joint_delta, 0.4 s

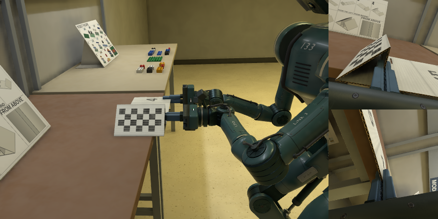R joints 2 11 -7 113 -16 -26 116, 566 -232 2, 100 0 -1, 1 -2 100, 2. L joints 54 24 -84 107 -34 -81 -92, 557 41 36, 100 0 1, 0 -100 -1, 2. Torso joints 285. Base. Camera 456 958 414, 9 -93 -36, -100 -8 -4

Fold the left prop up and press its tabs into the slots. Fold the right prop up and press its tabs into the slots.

R502501498501502495499498 L505503505509510500492498 B500500500
